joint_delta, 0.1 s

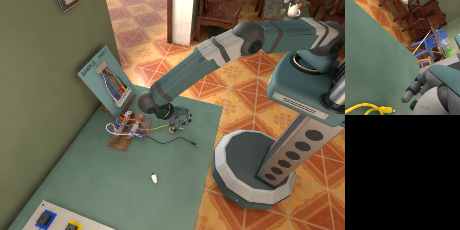R joints -54 74 51 97 156, 362 424 18, -27 5 -96, -28 -96 3, 11, tips 18 29 107, 17 65 108, 7 43 74. Torso joints 629. Base. Camera 117 841 704, 36 -51 -78, -81 -59 1

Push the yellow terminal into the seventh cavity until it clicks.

R498507507487499499t500499500i500500500m500500500
